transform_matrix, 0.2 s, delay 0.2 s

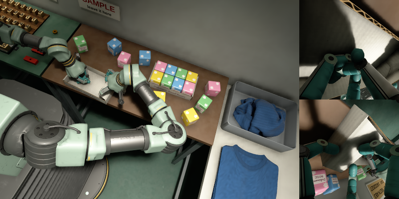R 405 -186 53, 4 52 -86, -11 85 51, 45, tips 0 -29 131, 24 13 131, -24 24 134. L 410 -60 -6, -1 -43 -90, 83 -52 23, 35, tips 0 -32 99, -16 8 123, 15 21 106. Base. Camera 5 -469 907, 44 8 -90, 36 -93 9
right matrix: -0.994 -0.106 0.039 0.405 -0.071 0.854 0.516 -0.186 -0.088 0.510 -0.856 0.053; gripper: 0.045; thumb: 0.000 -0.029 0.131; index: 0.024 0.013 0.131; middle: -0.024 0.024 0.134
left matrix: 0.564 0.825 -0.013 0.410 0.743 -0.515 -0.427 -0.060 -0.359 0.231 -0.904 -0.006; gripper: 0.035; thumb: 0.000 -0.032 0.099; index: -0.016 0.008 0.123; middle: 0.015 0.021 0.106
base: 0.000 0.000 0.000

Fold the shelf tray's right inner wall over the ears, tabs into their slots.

right matrix: -0.998 0.066 0.014 0.405 0.067 0.970 0.234 -0.191 0.002 0.234 -0.972 0.024; gripper: 0.044; thumb: 0.000 -0.031 0.133; index: 0.026 0.017 0.134; middle: -0.025 0.012 0.131
left matrix: 0.556 0.831 -0.028 0.407 0.746 -0.513 -0.423 -0.057 -0.366 0.214 -0.906 -0.025; gripper: 0.020; thumb: 0.000 -0.012 0.128; index: 0.015 -0.020 0.029; middle: 0.001 0.006 0.026
